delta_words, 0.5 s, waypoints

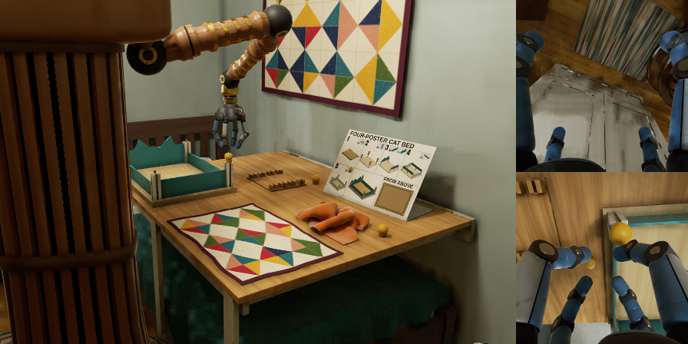R -114 443 1893, 0 100 0, -96 0 27, 50, tips 0 -34 179, 35 0 179, 0 35 179, -35 0 179. L -1023 605 1887, 0 100 0, 98 0 20, 195, tips 0 110 179, 110 0 179, 0 -110 179, -110 0 179. Base. Camera 645, 0 29 96, 100 -2 0

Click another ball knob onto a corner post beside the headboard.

R left 8 down 49 away 92 ccw 3 close 1t500500500i500500500m500500500r500500500 L away 1 B500500500
